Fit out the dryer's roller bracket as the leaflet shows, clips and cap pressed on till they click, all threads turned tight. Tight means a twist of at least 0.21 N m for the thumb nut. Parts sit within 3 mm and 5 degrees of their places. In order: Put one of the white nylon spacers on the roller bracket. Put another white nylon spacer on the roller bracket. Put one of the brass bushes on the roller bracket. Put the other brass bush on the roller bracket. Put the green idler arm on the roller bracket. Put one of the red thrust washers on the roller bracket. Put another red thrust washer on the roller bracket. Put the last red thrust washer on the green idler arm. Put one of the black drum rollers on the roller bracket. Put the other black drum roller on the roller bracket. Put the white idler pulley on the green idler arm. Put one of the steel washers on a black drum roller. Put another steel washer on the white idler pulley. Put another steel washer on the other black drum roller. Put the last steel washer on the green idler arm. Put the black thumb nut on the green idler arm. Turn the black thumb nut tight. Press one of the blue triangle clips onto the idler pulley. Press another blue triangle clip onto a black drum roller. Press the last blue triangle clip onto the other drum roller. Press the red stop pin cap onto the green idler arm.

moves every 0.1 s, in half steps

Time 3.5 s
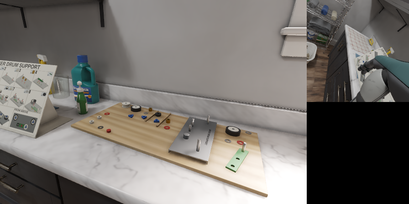C520 R341514333499600499450500587096t515488623i521606624m504606625e402490238

hold
R500496500
R500488500e500490500
R500478500e500476500
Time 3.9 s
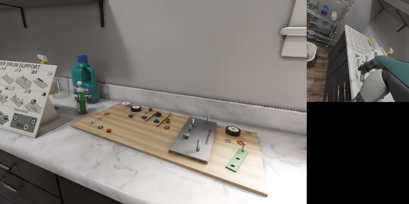C520 R341513333499600499450500587096t515488623i521606624m504606625e401489238

R500468500e502466499
R500460500e500460500
R500452500e498458501
R502450499e498458501
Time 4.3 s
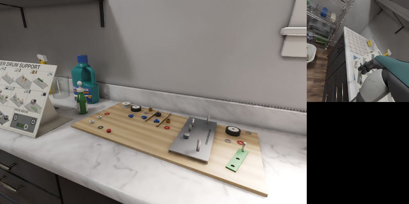C520 R341502333499600500450500587096t515488623i521606624m504606625e401481238

R502452499e498460501
R500460500e500460500
R500462500e500460500
R500458500e500460500
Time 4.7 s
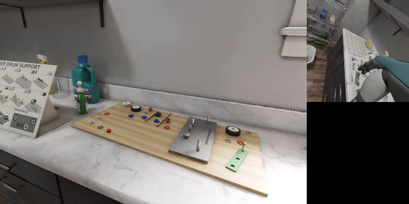C520 R341493333500600499450500587096t515488623i521606624m504606625e401472238

R500460500e500460500
R500460500e500460500
R500460500e502460499
R502460499e500460500
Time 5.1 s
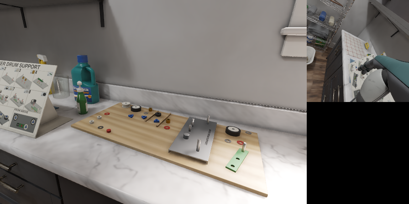C520 R341484333499600499450500587096t515488623i521606624m504606625e401464238

R502462499e502460499
R500460500e500460500
R500460500e500460500
R500460500e500460500
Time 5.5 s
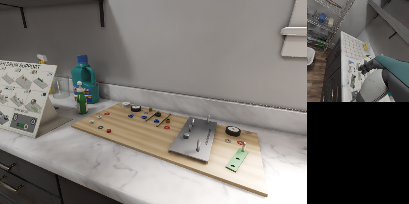C520 R341476333500600499450500587096t515488623i521606624m504606625e401455238

R500460500e500458500
R500458500e500458500
R500460500e500458500
R500460500e500458500
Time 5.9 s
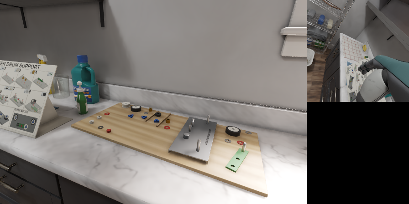C520 R341467333499600499450500587096t515488623i521606624m504606625e401446238

R502464499e502458499
R502472499e503460495
R500484500e502474496
hold
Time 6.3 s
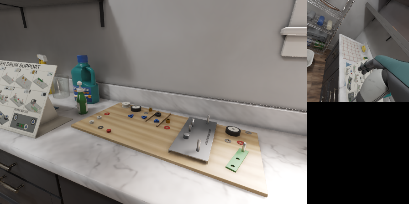C520 R341462333499600500450500587096t515488623i521606624m504606625e402438237

R500498500
hold
hold
hold
R508502503500502500500
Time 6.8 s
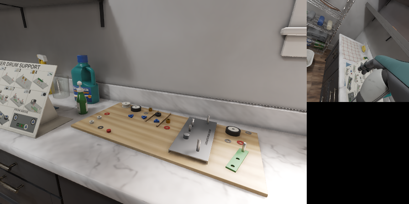C520 R341462333499600499450500587096t515488623i521606624m504606625e402438237

R518508508500504500500
R534516515499508498500
R549522523499512498500
R567530532496516498500
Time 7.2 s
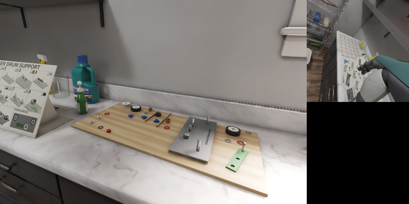C520 R347465336500600499455501589096t515488623i521606624m504606625e403438237

R584536536496520498500
R595542537496522498500
R599542536496524498500
R603544530496524498500
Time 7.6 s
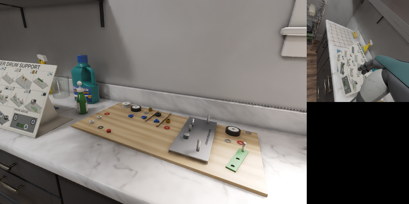C520 R366474343500600495471505595096t515488623i521606624m504606625e405438237

R604546526496522498500
R608544521496522498500
R609544516496524498500
R610544511496524498500
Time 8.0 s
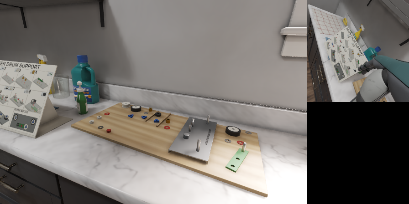C520 R388484348500600492488508599096t515488623i521606624m504606625e407438236

R610544505496524498500
R609544501496524498500
R609544498496524498500
R610546492496524498500
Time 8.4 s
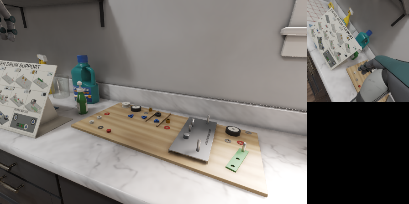C520 R410493348498599488506512599096t515488623i521606624m504606625e409438237

R610546487496524498500
R609546480496524498500
R608546475494524500500
R606546469494524500500
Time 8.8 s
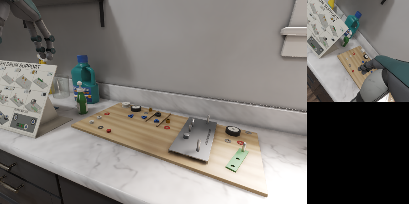C520 R432503344496599485523515596096t515488623i521606624m504606625e411438237

R605546465496524501500
R599544459497524500500
R591542458497522500500
R578536462496518501500
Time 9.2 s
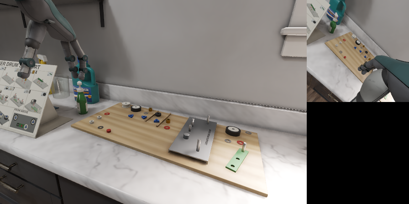C520 R451513337492598484540518590096t515488623i521606624m504606625e413438238

R563528469496514501500
R545518479497510500500
R529510485
R515504493500502500500
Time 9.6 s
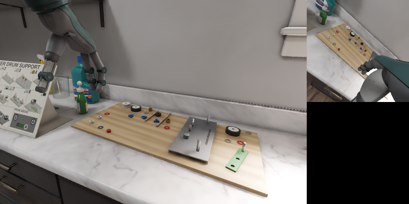C520 R460517332490598482547520586096t515488623i521606624m504606625e415438239

hold
hold
R502500499
hold
hold
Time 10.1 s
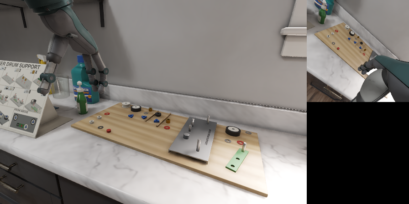C520 R462518331490598482547520586096t515488623i521606624m504606625e415438239

B503500500
B512500501
R501500502500500500500 B524500503
B537500504
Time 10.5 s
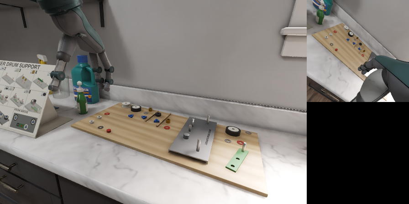C520 R465518337491598483547520586096t515488623i521606624m504606625e418438243

B548500505
B556500506
B561501507
B562501507
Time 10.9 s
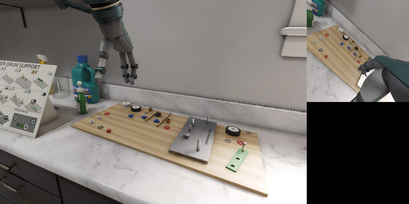C520 R478518358491598482545520587096t515488623i521606624m504606625e432438261

B562500506
B560500505
B554500506
B545500505
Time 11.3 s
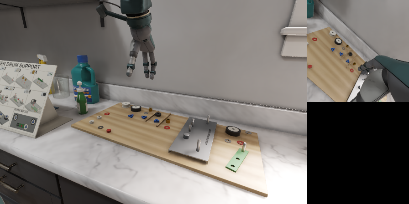C520 R492518379491598482544520588096t515488623i521606624m504606625e447438282

B534500504
B522500503
B510500501
hold
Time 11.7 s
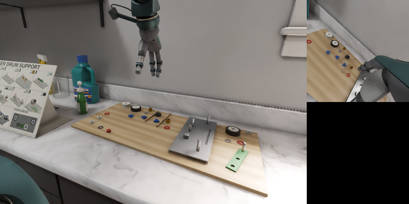C520 R496518386491598482543520588096t515488623i521606624m504606625e454438291

hold
hold
hold
R489500506500496500500
